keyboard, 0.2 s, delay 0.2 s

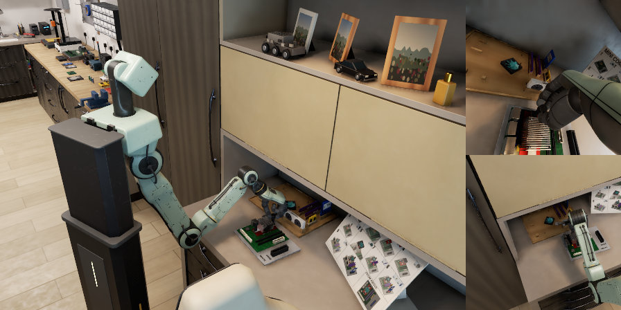R 187 1061 1412, 0 100 1, 99 -1 15, 11, tips 13 41 147, 30 69 149, 7 73 150, -14 51 67. Base. Camera 1148, 0 47 88, 100 -1 0

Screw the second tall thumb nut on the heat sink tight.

> a1 r1 w1 e1 x11 thumb 1 0 0
